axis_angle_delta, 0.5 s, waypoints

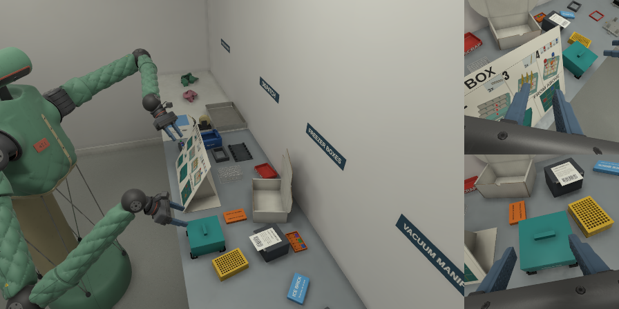R 807 -246 190, 73 27 -63, 35 -94 0, 76. L 709 138 319, 63 -43 -64, -57 -82 0, 33. Base. Camera 1062 -986 1042, -6 81 -59, 100 7 0

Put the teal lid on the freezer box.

right position: -1.0 -0.4 0.9; rotation: 0.02 0.92 0.40 0.2
left position: 0.1 0.0 0.0
base: 0.0 0.0 0.0
